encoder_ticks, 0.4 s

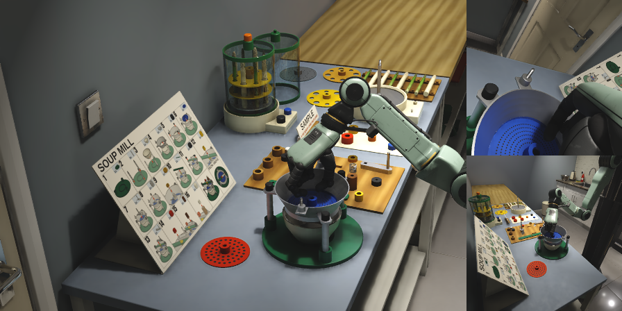R joints -2 11 117 31 -100 -39, 548 135 126, 1 3 -100, 58 81 4, 12, tips 23 33 129, 24 76 131, 8 54 75, -14 51 68. Torso joints 707. Base. Camera -66 1457 1059, 46 -74 -49, -87 -50 -6
2022,2178,3375,2398,906,1605,12,23,33,129,24,76,131,8,54,75,-14,51,68,707,0,0,2048

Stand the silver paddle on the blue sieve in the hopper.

2076,2261,3395,2410,814,1655,21,23,29,129,23,84,130,8,53,86,-14,48,79,707,0,0,2048
